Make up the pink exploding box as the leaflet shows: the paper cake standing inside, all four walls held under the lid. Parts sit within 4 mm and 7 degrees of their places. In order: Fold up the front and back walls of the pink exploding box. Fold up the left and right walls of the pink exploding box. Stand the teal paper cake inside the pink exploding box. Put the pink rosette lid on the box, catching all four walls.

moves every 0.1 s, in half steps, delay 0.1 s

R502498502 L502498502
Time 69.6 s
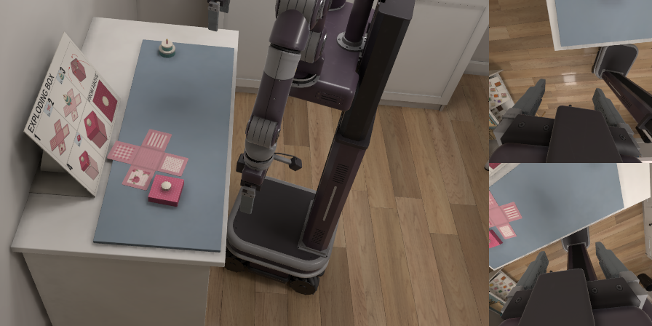C549 R504748607499600500530500595094e552643622 L531770458500600501530499595094e544658498

B500504503
B502513511
R500500498 B503525521
B504537530
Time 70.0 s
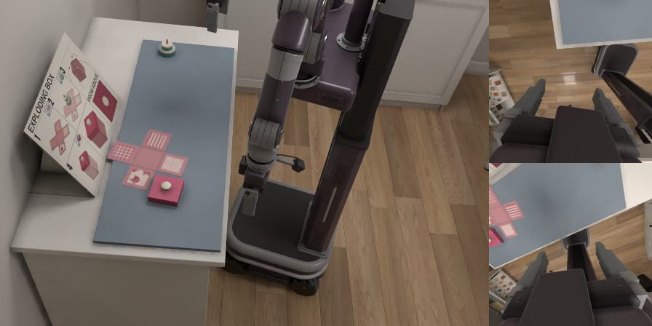C549 R501748601499600499527501596094e549643615 L533770452500600500527500596094e545658491

B504547538
B504553543
B505555545
B505555545
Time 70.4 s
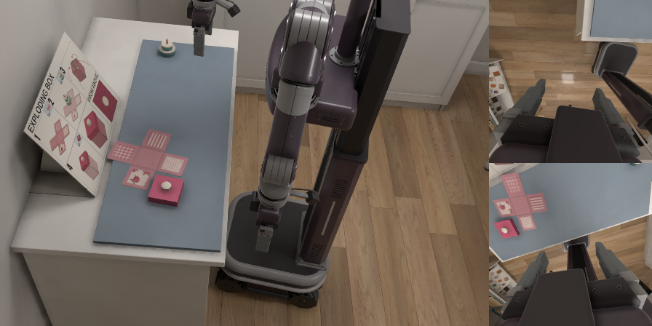C549 R491748567499600500515500599094e537643590 L541771424500600501515499599094e548658466

B504551542
B504544536
B503534528
B502522518
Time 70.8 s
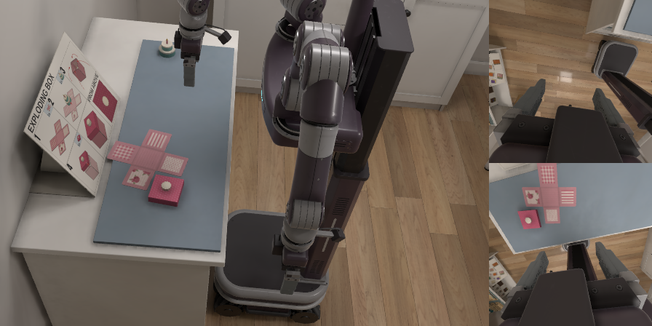C549 R486748538499600500504500600094e529643566 L551771401500600501504499600094e554658445

hold
hold
hold
hold
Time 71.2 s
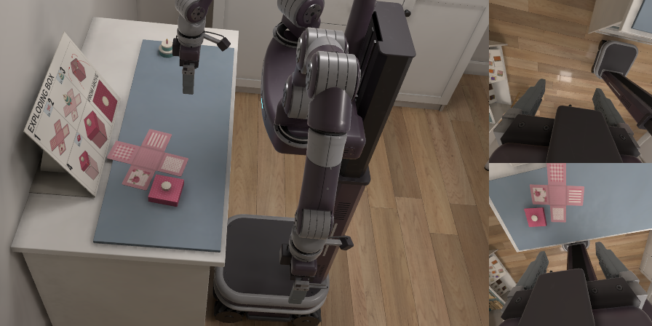C549 R486748537499600499503501600094e529643564 L553770401500600500503500600094e555658443

hold
hold
hold
hold
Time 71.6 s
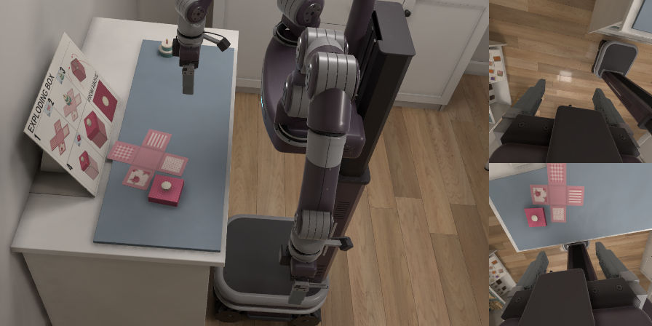C549 R486748535499600500503500600094e528643563 L553771399500600501503499600094e555658442

hold
R502502504 L500500504
R500512500e500514498 L500512500e500516498
R500528498e500530498 L500528498e500530498
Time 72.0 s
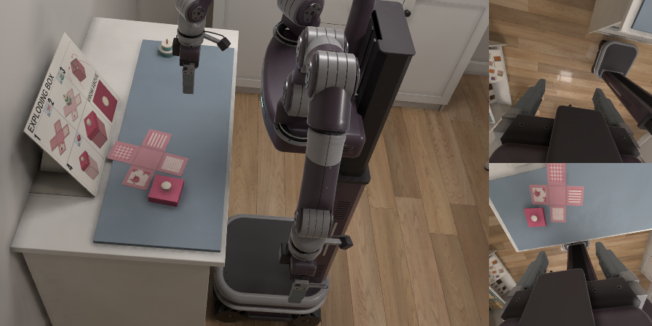C549 R486749536499600500503500600094e528644563 L553772400500600500503500600094e555659442

R500540500e500540500 L502540502e500542498
R500548502e496544498 L502548502e500546496
R502548504e496544498 L500548504e500548496
R502544504e498542498 L500544504e500544496
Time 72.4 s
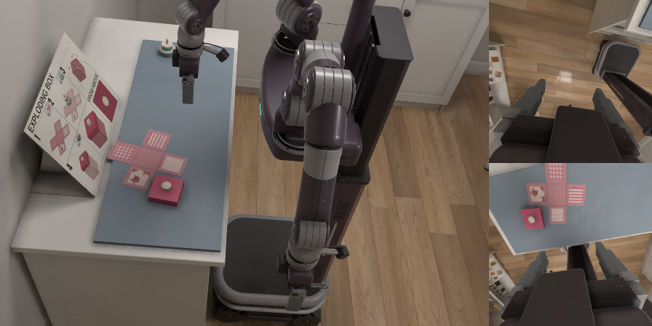C549 R486759536499600500503500600094e528653563 L553782400500600501503499600094e555669441

R500538502e500540500 L502536502e500540498
R500536502e502540500 L502534502e500538500
R502540502e500542500 L500538502e500542500
R502542502e500542500 L500540502e500544498
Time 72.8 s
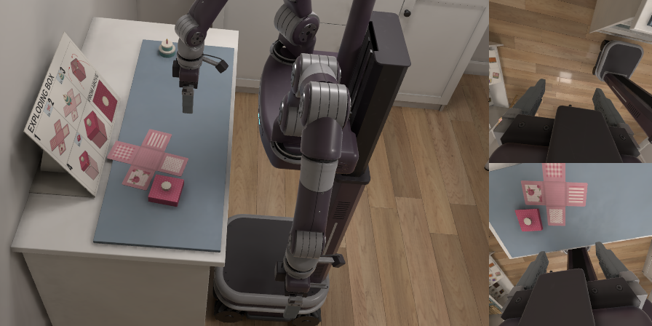C549 R486768536499600500503500600094e528662563 L553791400500600501503499600094e555678441

R500540502e500542500 L500540502e500542500
R500538502e500542500 L502540502e500542500
R500536502e502540500 L502536502e500540502
R502528502e506538502 L500528502e500536506
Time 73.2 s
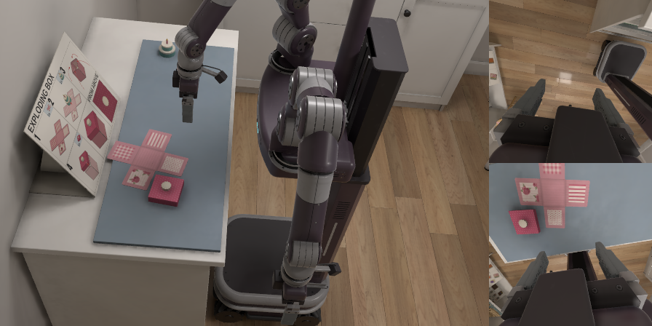C549 R486777536499600500503500600094e528671563 L553800400500600501503499600094e555687441

R502516502e506524502 L500514502e500522504
hold
R500500502
R500500502
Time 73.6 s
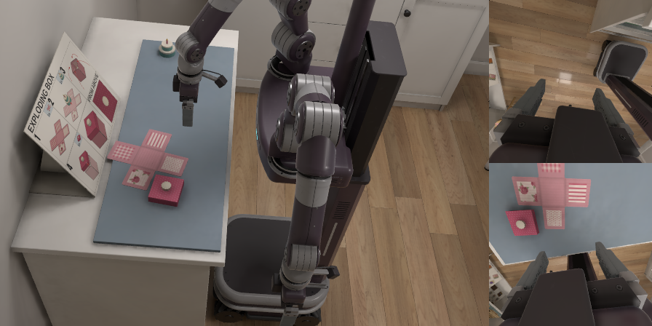C549 R486779536499600500503500600094e529674563 L553802400500600501503499600094e555689442

hold
hold
L498498506500502500500
R500502504500498500500 L493498512500504500500
R496506506500492500500 L481498523500512500500
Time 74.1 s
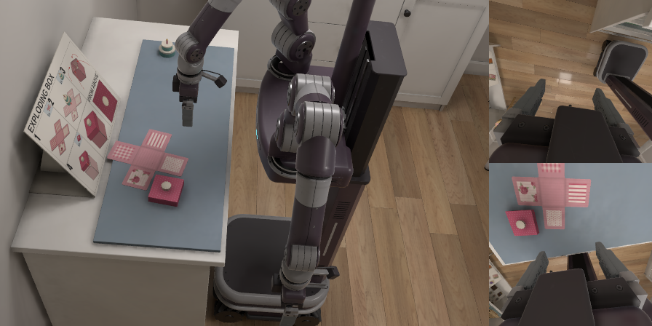C549 R486779536499600500503500600094e528674563 L553802400500600501504499600094e555689443

R493508510500486500500 L464498540500522500500
R489512511500484500500 L449498557500530500500
R487514513500480500500 L440498567500534500500
R487516515500478500500 L436498573500538502500
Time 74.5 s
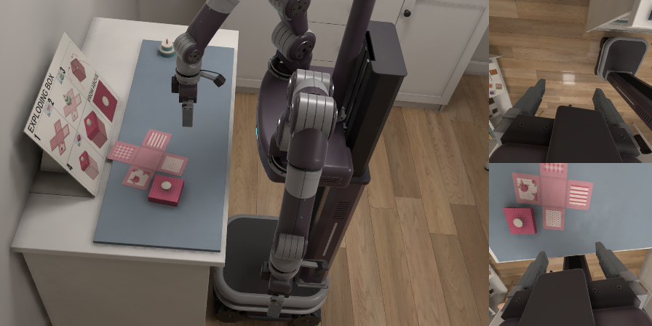C549 R484782538499600500492500600094e526676563 L544801410501600500521500598094e549686449

R489518515500478500500 L434498575502538502500
R489516515500478500500 L432496575502538502500
R487516513500478500497 L432498575502540502497
R487516513500478500500 L434498577502540502500
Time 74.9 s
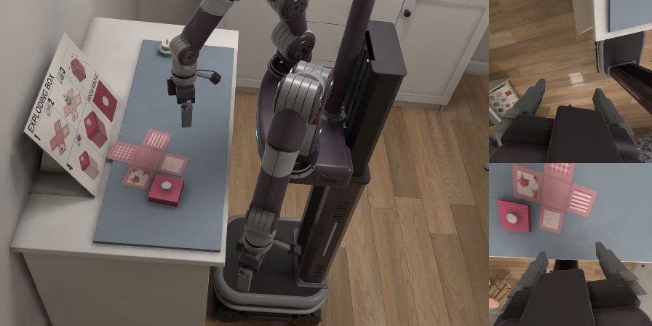C549 R481785541500600500475500597093e522678563 L529801425501600500548500588094e542683458

R487516513500476502500 L432498577500540502500
R487514515500476502500 L432498577502538502500
R489516515500478500500 L434498577502538502500
R489516515500478500500 L434496575502538502500
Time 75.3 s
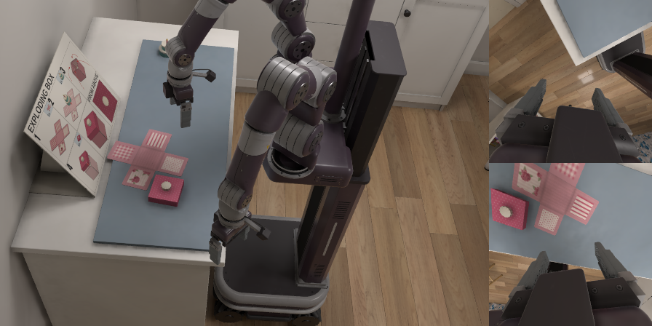C549 R478789543499600500458500591091e519680564 L515801441501600500571500570091e535682466

R489516513500478500500 L434496577502540502500
R489516513500478500500 L432498577502540502500
R487516515498478500500 L432498577502540502497
R487514515498478502500 L434498577504540502500
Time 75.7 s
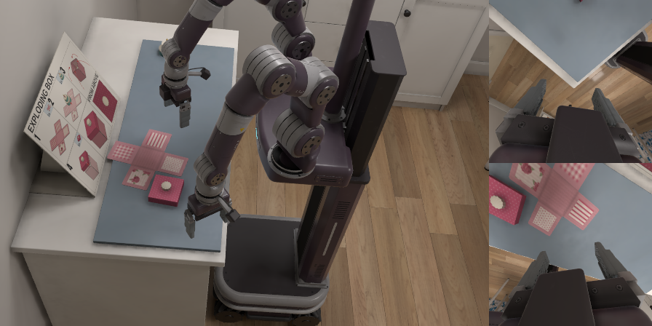C549 R475793546500600500444500583091e515683564 L500801457501600499589500546090e527682474

R489516513500478502497 L434498577504538502500
R489516513500476500500 L432496575502538502500
R489514513500478500500 L434496575502540502500
R489514513500478500500 L436500575502538502500
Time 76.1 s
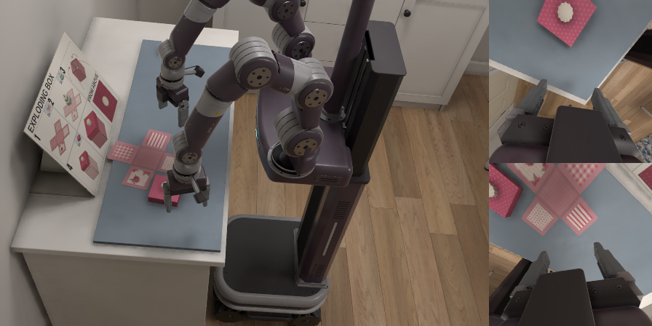C549 R472797549500600499430500571088e512685565 L486801472501600499598499519088e520684482

R489516513500478500500 L438502571502536502500
R487516513500478502500 L440506567502536502500
R489516513500478502500 L445510563504532502497
R489516513500478500500 L447512561502530502497
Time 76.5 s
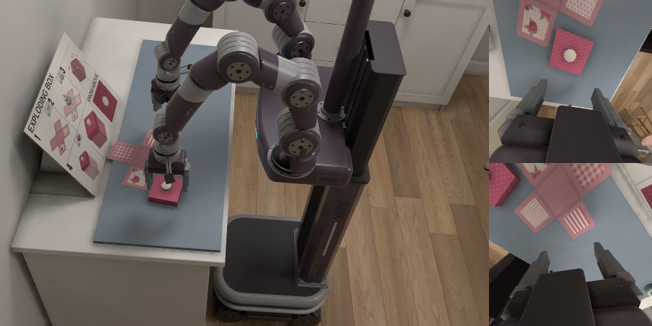C549 R469800552500600500419500559088e508688566 L473802487500600499600499491088e512688489

R489516513500478500497 L449512559502530500500
R489516513500476500500 L447514559502532500500
R489516513500478500500 L447514557502530502500
R489516513500478502500 L449514557502530502500
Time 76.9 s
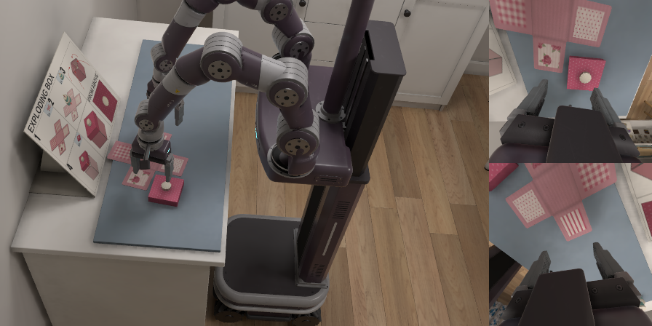C549 R466804555501600500410501544085e505691567 L461805500501600499595499469085e504695496

R487516513500478502500 L449514557502530502500
R489514511500480500500 L453512552500528502500
R491512510500482500500 L460510546500524502500
R494508508500486500500 L470508535502518502500
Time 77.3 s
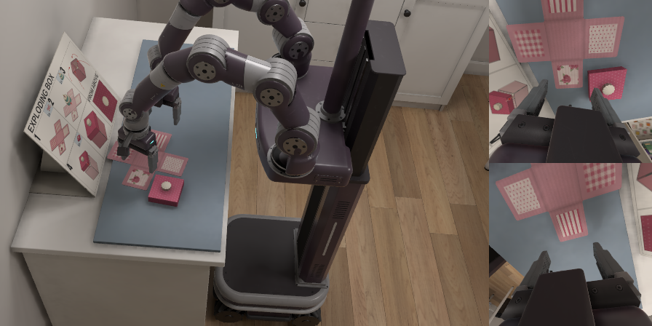C549 R463808557500600500404500529085e502694568 L450808511501600499586499450085e498702502

R498506506500492500500 L483504519502512502500
L494500508
hold
hold
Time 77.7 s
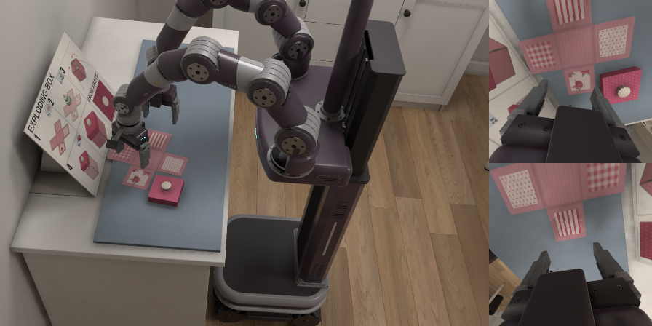C549 R462809558501600500403501524085e501695568 L447809515500600500582500443085e496704504

hold
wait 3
R504496500
hold
hold
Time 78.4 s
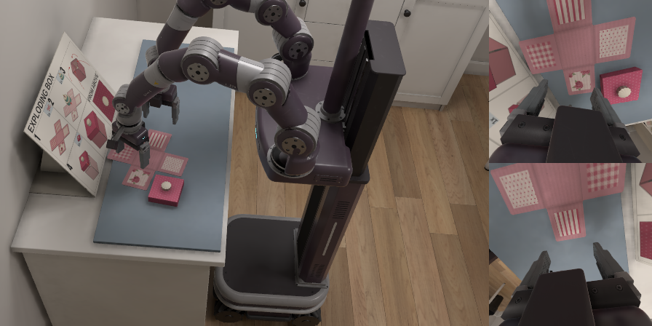C549 R463809558500600500403500524085e501695568 L447809515500600500582500443085e496704504

R502500498
R502508496
R500520492502500502500
R497540486
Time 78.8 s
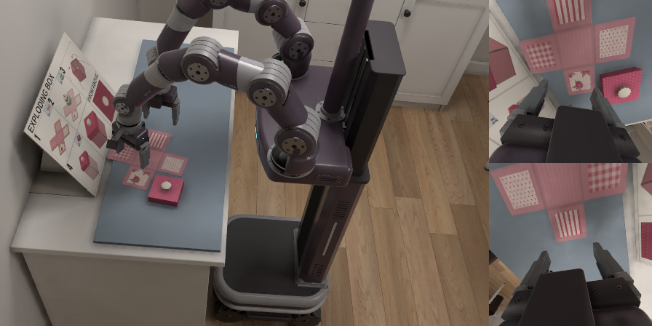C549 R463811557500600500403500524085e501697567 L447809515500600500582500443085e496704504

R495556482500500502500
R499554486500500502500 L502498500
R500540494
R502526498
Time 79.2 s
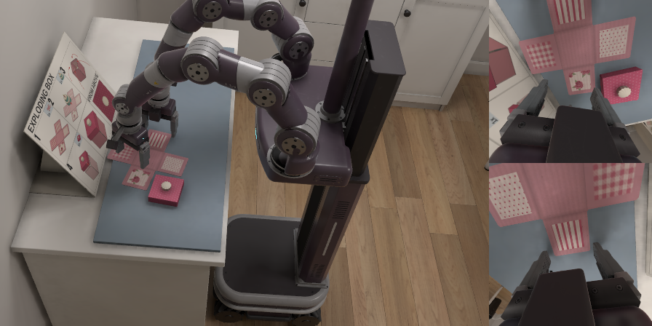C549 R462822554499600501403499524085e496705564 L447809515500600500582500443085e496704504

R502514500
hold
hold
hold
R502500500500500502497
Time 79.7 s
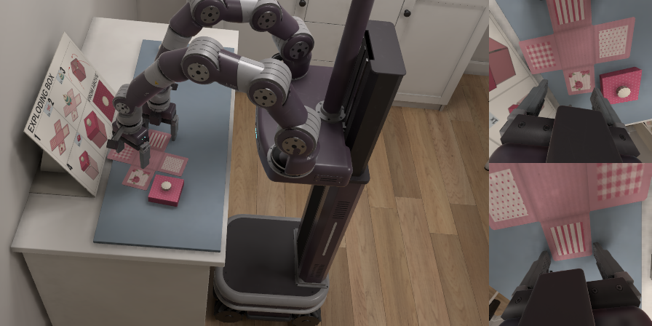C549 R462824554499600500403499524085e495707564 L447809515500600500582500443085e496704504

hold
R502500500500500500497
R502500500500500500497
R500500500500500500497
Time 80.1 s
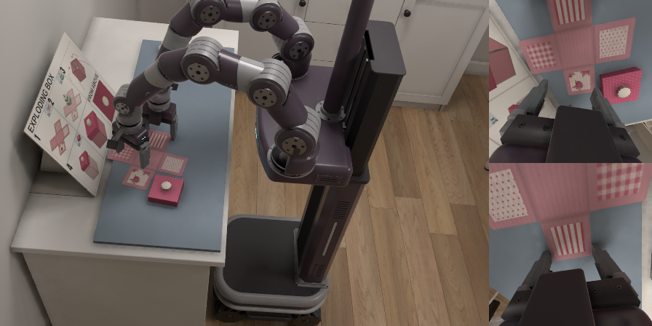C549 R462824554499600500403499524079e495706564 L447809515500600500582500443085e496704504

R500500500502500500497
R502500500502500502497
R502500500
R502500500500500500497
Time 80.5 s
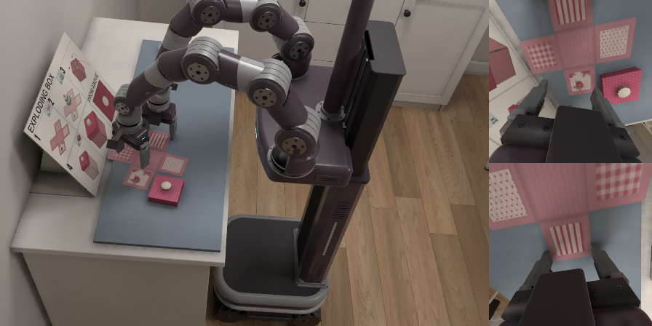C549 R462824554499600501403498523077e495706564 L447809515500600500582500443085e496704504

hold
hold
R504498502500502502500
R506496504500504502500
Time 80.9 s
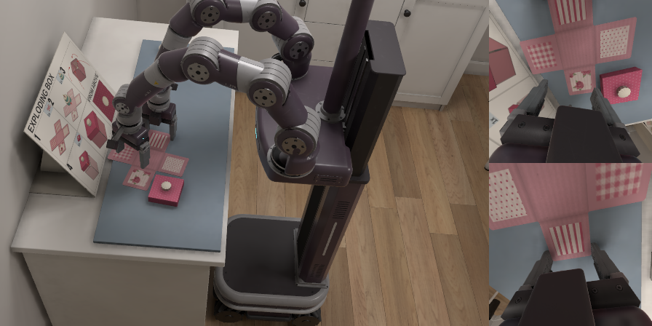C549 R462824554499600501403499524077e495706564 L447809515500600500582500443085e496704504

R514494507500508500500
R524496507500512500500
R532498510500518500500
R537498514500522500500
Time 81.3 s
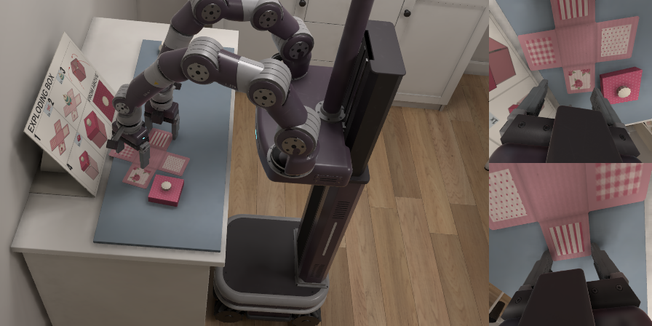C549 R465824556499600500405498531077e497704565 L447809515500600500582500443085e496704504

R541498514500526500500
R543498514500526500500
R539498512500524500500
R536498510500522498500
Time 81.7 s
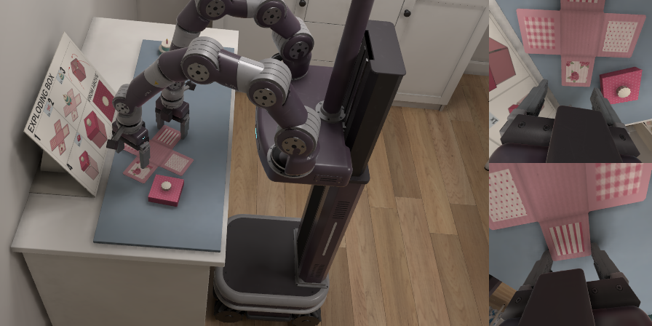C549 R474824559498600500412498548077e500701566 L447809515500600500582500443085e496704504

R526500507500516498500
R518500505500508500500 L502498500
R510500501500504500500
R504498500
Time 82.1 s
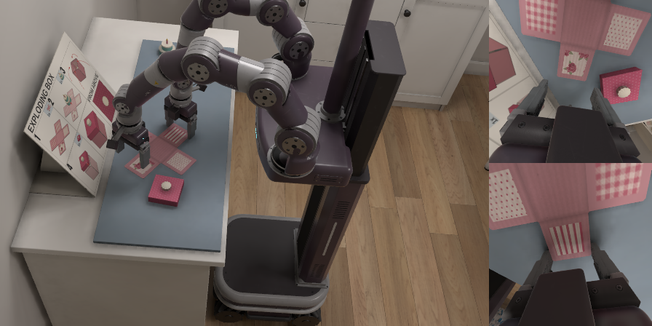C549 R478824560499600500418499557077e500701566 L447809515500600500582500443085e496704504

hold
hold
hold
R502492498510500493500 L504506500
R500486498521500485500 L506516502
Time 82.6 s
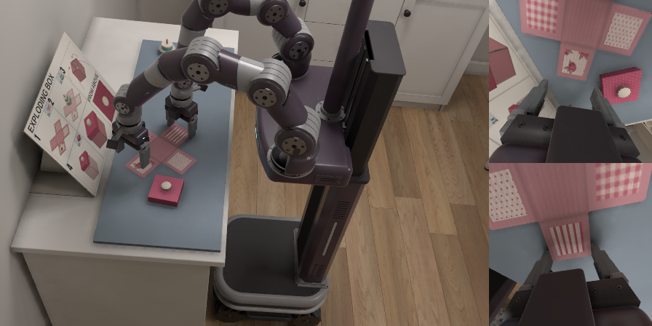C549 R478824560500600501418499557077e500701565 L447809515500600500582500443085e496704504

R498480498527500481500 L508534504
R498478498531500480500 L510546505500502500500
R498478498531500480500 L510546505
R498480496531500480500 L508542504
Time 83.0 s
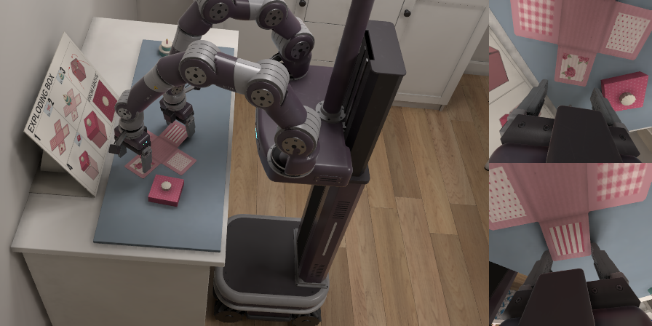C549 R478820559514597522418499557077e500703558 L449817516500600500582500443085e494710505

R498482494529500479500 L506534502
R498486494525500483500 L502524500
R500492498514500491500 L502514500
L502508500
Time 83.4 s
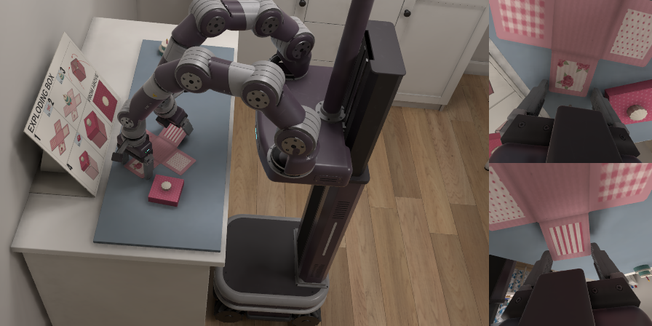C549 R477816558526588539418499557077e498709553 L449825516500600500582500443085e492714506

hold
hold
hold
R502498500500500500517 L502502500500500500497
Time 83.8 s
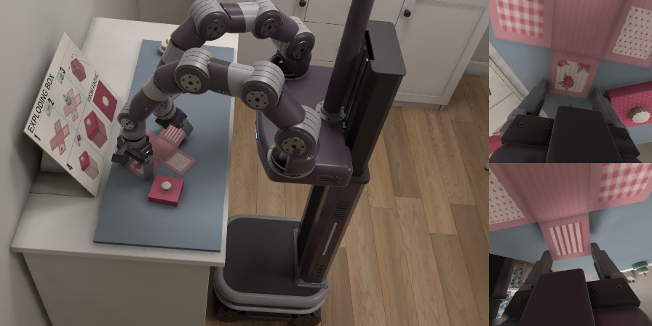C549 R477816558527588540418499557077e497709552 L449825516500600500582500443085e492714506

hold
hold
L502502500500500500497
hold
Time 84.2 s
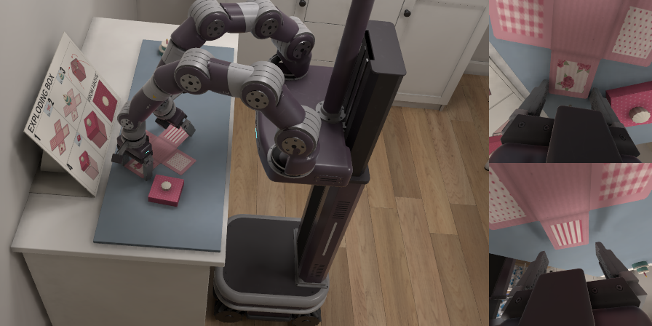C549 R477816558527588540418499557094e497709552 L449825516500600500582500442079e492714506

L504502500500500500497
hold
L504502500500500500497
hold
